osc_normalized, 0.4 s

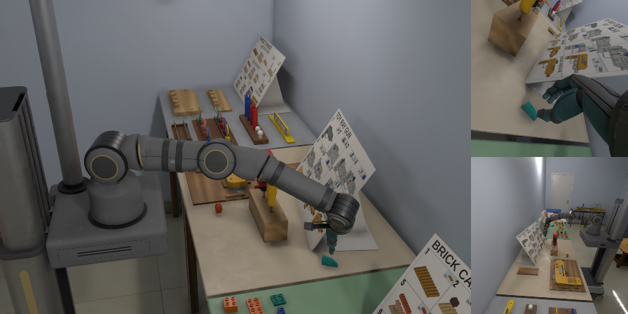R 609 -96 61, 0 0 -100, 38 92 0, 22, tips 13 22 105, 20 56 106, 5 57 105. Base. Camera 146 -1109 901, 17 87 -46, 98 -20 -1

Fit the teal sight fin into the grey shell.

[-0.051, 0.001, -0.090, 0.009, -0.009, -0.069, 0.46, 0.000, 0.000, 0.000, 0.000, 0.000, 0.000, 0.000, 0.000, 0.000, 0.000, 0.000, 0.000]
